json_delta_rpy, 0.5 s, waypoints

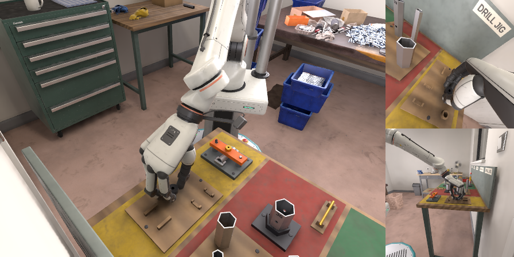R 725 -102 32, 0 1 -100, 83 -55 -1, 21, tips 22 43 176, 34 83 178, 9 87 178, -14 57 91, -30 56 82. Base. Camera 1096 -1 556, -76 -12 -64, -17 99 2

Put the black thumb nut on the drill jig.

{"arm": {"position": {"x": -0.8, "y": 0.6, "z": 26.7}, "grip": 0.04, "thumb": {"thumb_x": 0.8, "thumb_y": 9.5, "thumb_z": -2.1}, "index": {"index_x": -1.1, "index_y": -4.0, "index_z": -1.1}, "middle": {"middle_x": 0.1, "middle_y": -5.4, "middle_z": -2.0}, "ring": {"ring_x": -0.3, "ring_y": 0.9, "ring_z": -7.6}, "little": {"little_x": 0.3, "little_y": 1.9, "little_z": -6.5}}}
